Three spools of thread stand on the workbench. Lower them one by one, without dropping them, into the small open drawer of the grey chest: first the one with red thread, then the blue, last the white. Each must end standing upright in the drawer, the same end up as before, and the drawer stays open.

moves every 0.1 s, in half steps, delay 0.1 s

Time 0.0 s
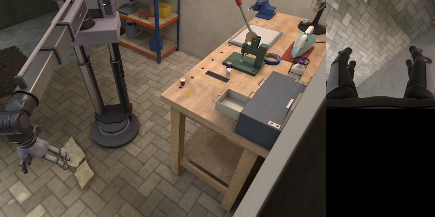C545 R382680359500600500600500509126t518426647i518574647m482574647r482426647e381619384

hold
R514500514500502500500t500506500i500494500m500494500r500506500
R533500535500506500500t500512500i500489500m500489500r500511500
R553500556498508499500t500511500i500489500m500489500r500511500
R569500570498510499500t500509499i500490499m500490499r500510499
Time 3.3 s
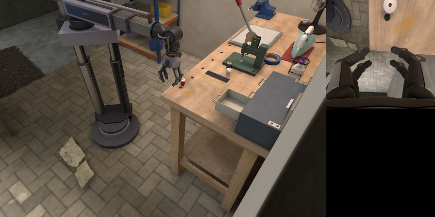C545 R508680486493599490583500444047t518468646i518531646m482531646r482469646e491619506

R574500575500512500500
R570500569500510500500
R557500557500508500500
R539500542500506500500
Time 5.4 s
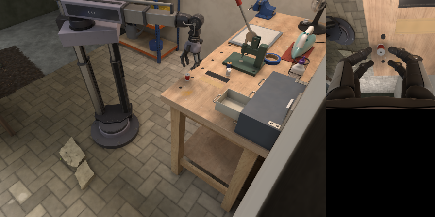C545 R533680516491599490577500436036t518473647i518526647m482526647r482474647e515620531

R500536500e500536500
R500528500e500528500
R500514500e500514500
hold
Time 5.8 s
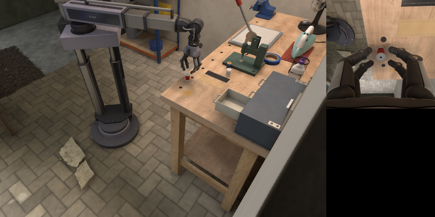C545 R533687516491599490577500436036t518473647i518526647m482526647r482474647e515626531

hold
R500500500
R500512500e500512500
R500528500e500528500
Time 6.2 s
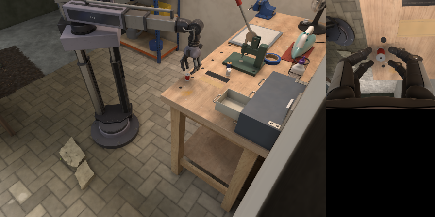C545 R533688516491599490577500436036t518473647i518526647m482526647r482474647e515627531

R500538500e500538500
R500536500e500536500
R500524500e500524500
hold
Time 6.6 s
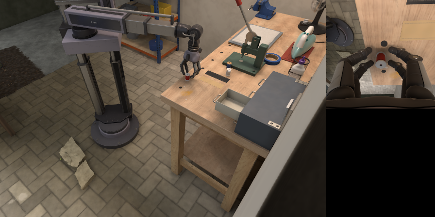C545 R533695516491599490577500436036t518473647i518526647m482526647r482474647e515634531

hold
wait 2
Rt500503500i500498500m500498500r500502500
Rt500505500i500495500m500495500r500505500
Rt500505500
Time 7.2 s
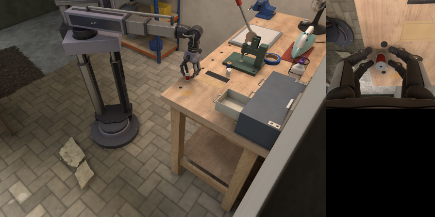C545 R533695516491599490577500436034t518475647i518525647m482525647r482475647e515634531

Rt500505500i500495500m500495500r500505500
Rt500505500i500495500m500495500r500505500
Rt500505500i500495500m500495500r500505500
Rt500505500i500495500m500495500r500505500
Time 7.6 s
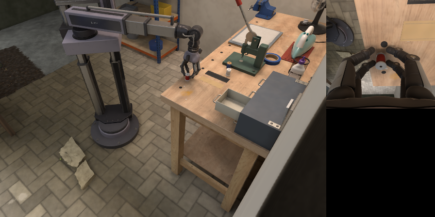C545 R533695516491599490577500436021t518482647i518519647m482519647r482481647e515634531

Rt500505500i500495500m500495500r500505500
Rt500505500i500495500m500495500r500505500
Rt500505500i500495500m500499500r500501500
Rt500505500i500495500
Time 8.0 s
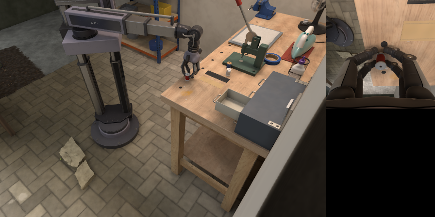C545 R533695516491599490577500436009t518488647i518513647m482515647r482485647e515634531

Rt500505500i500495500m500500499r500500499
Rt500505500i500495500
Ri500495500
Rt500502498i500496497m500494498r500506498
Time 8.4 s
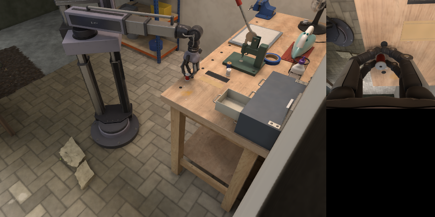C545 R533695516491599490577500436000t518494647i518508647m482516647r482484647e515634531

Rt500502498i500496497m500493498r500507498
hold
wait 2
R500494500
R500482500e500482500
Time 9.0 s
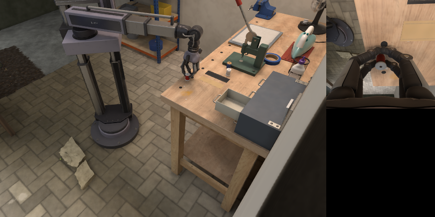C545 R533695516491599490577500436000t518494646i518507646m482515646r482485646e515634531

R500466500e500468500
R500454500e502458501
R500444500e503454503
R500442500e503456503
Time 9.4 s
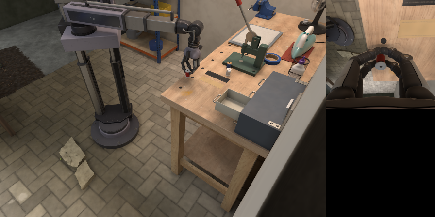C545 R533686516491599489577500436000t518494646i518507646m482515646r482485646e515625532

R500442500e501456503
R500444500e500456500
R500444500e500456500
R500444500e500458500
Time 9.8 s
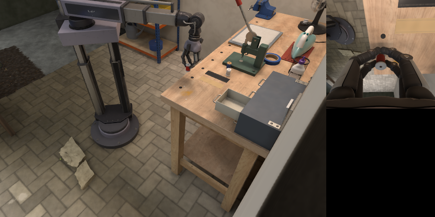C545 R533676516491599489577500436000t518494646i518507646m482515646r482485646e515615532

R500444500e500456500
R500446500e500458500
R500448500e500456500
R500458500e498458499
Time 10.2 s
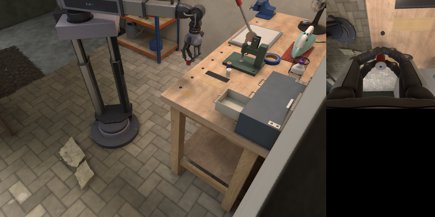C545 R533666516491599489577500436000t518494646i518507646m482515646r482485646e515605532

R500476500e498476499
hold
hold
hold
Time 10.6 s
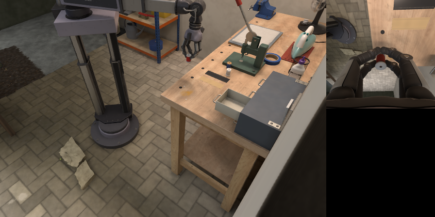C545 R533663516491599490577500436000t518494646i518507646m482515646r482485646e515602531

hold
R510500474
R525500448497500501500
R537500424497500503500
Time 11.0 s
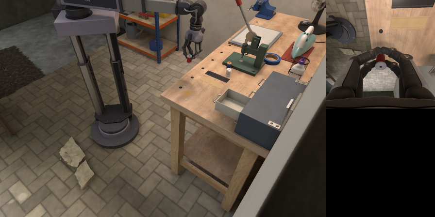C545 R535663511491599489577500436000t518494646i518507646m482515646r482485646e518602527

R543498414496500505500
R545498408493500506500
R542496411491500505500
R542496411491500505500
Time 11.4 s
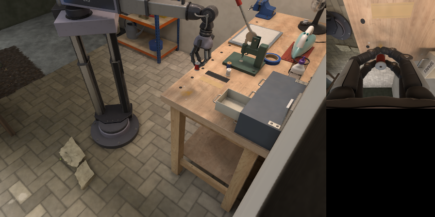C545 R545662491487598485577500436000t518494646i518507646m482515646r482485646e530602511

R543494409491500505500
R544496410491500507500
R544496410493500506500
R544496412494500504500
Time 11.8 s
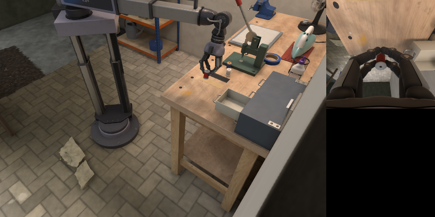C545 R554661471482596480577500436000t518494646i518507646m482515646r482485646e543602495

R543496407
R543498409
R543498409
R543500409
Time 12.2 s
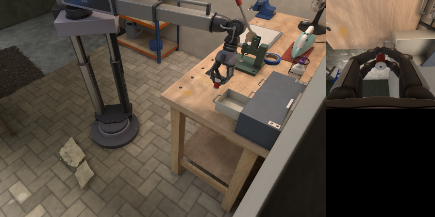C545 R564661451482596478577500436000t518494646i518507646m482515646r482485646e554602477

R541502413501500498500
R535506428509500493500
R526510439516500487500
R518508454514500486500
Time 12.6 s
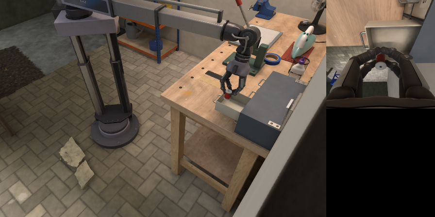C545 R572662434486598485577501436000t518494646i518507646m482515646r482485646e559602458

R513504467511500489500
R509502482
hold
hold
